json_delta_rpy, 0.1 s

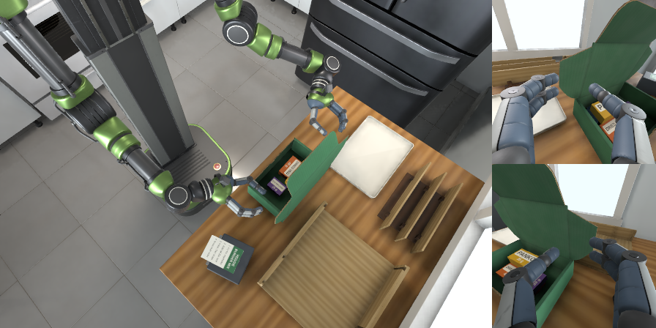R 626 9 188, 82 55 -16, 57 -81 13, 45, tips 0 -31 145, 12 31 147, -12 31 147. L 601 361 184, 91 -39 -14, -39 -92 0, 45, tips 0 31 145, 12 -31 146, -12 -31 146. Base. Camera 778 -176 993, -30 26 -92, 65 76 0

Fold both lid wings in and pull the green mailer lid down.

{"right": {"position": {"x": 1.2, "y": 0.1, "z": -0.3}, "rotation": {"roll": 0.2, "pitch": 0.0, "yaw": 0.4}}}
